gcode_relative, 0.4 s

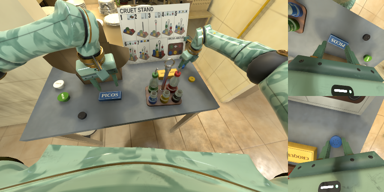R 667 -235 16, 15 10 -98, 59 -81 0, 36. L 379 162 152, 0 0 -100, -37 93 0, 59. Base. Camera 146 3 466, 51 2 -86, 4 -100 0

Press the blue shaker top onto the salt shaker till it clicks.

T1 G91 G1 X-5.1 Y-0.3 Z80.0 A0.0 B0.0 C0.0 S1.0
T2 G91 G1 X-36.3 Y70.3 Z-31.3 A-3.3 B8.5 C-0.7 S59.2
